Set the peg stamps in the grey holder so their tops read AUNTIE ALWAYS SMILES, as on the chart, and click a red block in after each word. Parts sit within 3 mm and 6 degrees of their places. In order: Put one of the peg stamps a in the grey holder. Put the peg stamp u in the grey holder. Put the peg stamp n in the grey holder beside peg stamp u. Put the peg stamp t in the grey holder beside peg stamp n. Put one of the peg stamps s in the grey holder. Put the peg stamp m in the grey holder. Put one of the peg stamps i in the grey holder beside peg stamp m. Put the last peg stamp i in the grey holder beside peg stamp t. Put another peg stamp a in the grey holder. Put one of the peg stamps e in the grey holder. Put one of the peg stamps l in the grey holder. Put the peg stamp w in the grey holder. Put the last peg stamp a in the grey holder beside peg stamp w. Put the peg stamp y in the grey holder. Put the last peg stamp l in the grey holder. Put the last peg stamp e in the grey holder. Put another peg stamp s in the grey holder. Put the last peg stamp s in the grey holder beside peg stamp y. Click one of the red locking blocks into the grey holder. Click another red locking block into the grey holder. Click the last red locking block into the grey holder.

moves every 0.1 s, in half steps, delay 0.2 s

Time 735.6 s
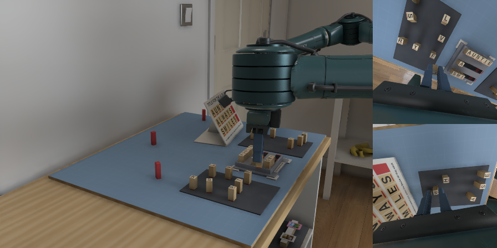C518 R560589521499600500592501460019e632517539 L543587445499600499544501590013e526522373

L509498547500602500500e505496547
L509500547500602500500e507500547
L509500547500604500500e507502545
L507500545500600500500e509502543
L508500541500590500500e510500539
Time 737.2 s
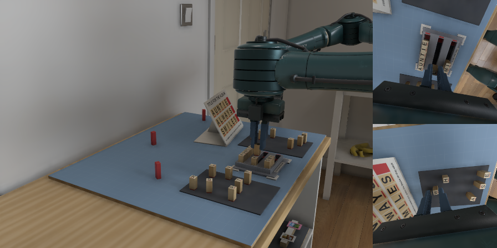C518 R560589521499600500592501460019e632517539 L547589467499600500585501447013e530524395

R500502500 L500520500
R500512500 L500516500
R500522500 L500512498
R502528500e492506497 L498508496
R500528500 L496502496500500500510
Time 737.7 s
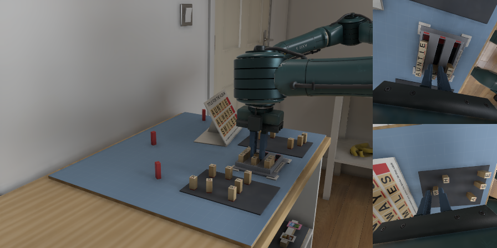C518 R560590521499600500592501460019e632517539 L547596467499600500585501447013e530527395

R500520500 L498500498498500500508
R500512500500500500481 L500498498
R500504500 L500484500
R500498500 L498468498
R500478500 L494462485
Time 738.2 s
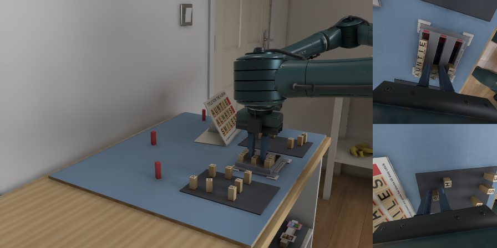C518 R560596521499600500592501460017e631519539 L547597467499600499585500447021e530528395

R498456498 L484464466e488472464
R496444485 L467476436
R493448469500502498500 L455492411
R486466440500504498500 L445500394
R481490415500506500500 L442500387
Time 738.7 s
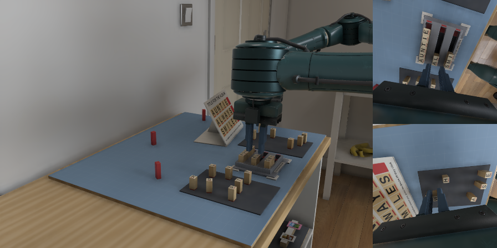C518 R560589520499600500592501460013e631516539 L543588459499600499585500447021e528523387

R478502401500508500500e449490468 L444500389500500500500e504490386
R477504395500510500500 L451500398
R477502395500510500500 L464500426
R479506393498508500500 L477502453
R479504399498508500500 L488500479
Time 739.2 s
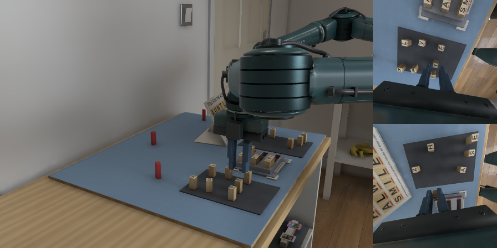C518 R555584499499600501589501454013e620513532 L528588431499600500585501447021e528521357

R480502407500508500500
R483502430
R491502457500502502500
R496502481
R499500492
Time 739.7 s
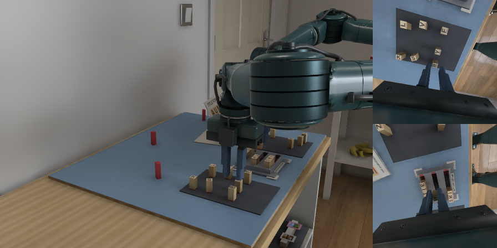C518 R549585474500600501586500448013e606514520 L525588425499600499585500447021e529522351

hold
hold
R500512502
R500524504
R502532502
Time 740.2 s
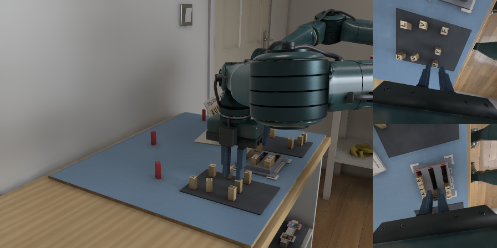C518 R549586471499600500585501448013e605514518 L525588425499600499585500447021e529522351

R502530502
R500526500
R500520500
R500516498
R500514498
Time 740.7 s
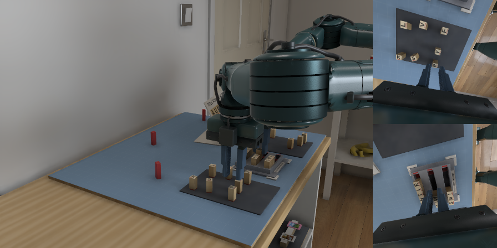C518 R549593471499600500585501448013e605518518 L525588425499600499585500447021e529522351

R498508498
R498502498500500500510
R498502498500500500508
hold
hold
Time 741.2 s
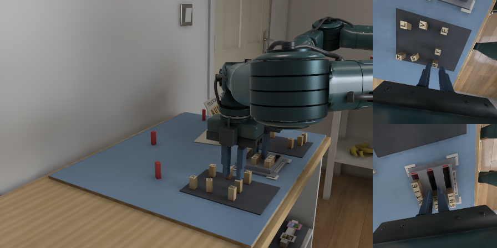C518 R548595471499600500585501448016e604519518 L525588425499600499585500447021e529522351

R500496500
R500484500
R502472500500502500500
R509466509
R522468522500504500500e523472525
